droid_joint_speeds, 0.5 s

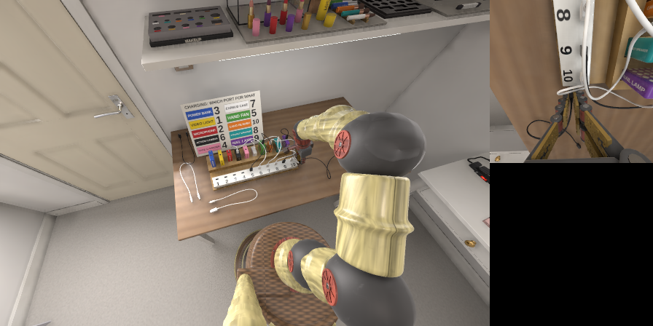R joints 5 -8 58 90 -26 37 89, 515 -118 55, 7 -27 -96, 96 27 -1, 9. Torso joints 126. Base. Camera 43 191 821, 51 0 -86, 1 -100 0

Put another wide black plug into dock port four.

[0.34, 0.26, -0.22, -0.12, 0.99, 0.29, -1.11, 0.94, 0.000, 0.000, 0.000, 0.000]
